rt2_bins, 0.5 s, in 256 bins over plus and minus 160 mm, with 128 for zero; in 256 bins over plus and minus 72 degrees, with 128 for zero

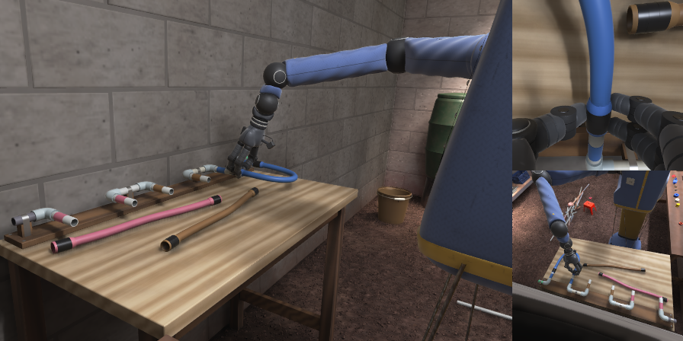R 918 -202 65, 33 13 -94, -18 98 7, 20, tips 0 -21 176, 15 21 177, -15 22 178. Base. Camera -27 760 395, 65 -72 -24, -74 -67 4

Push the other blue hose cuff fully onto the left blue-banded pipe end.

0 138 130 129 128 128 128 247 128 128 128 128 128 128 128 128 128 128 128 128
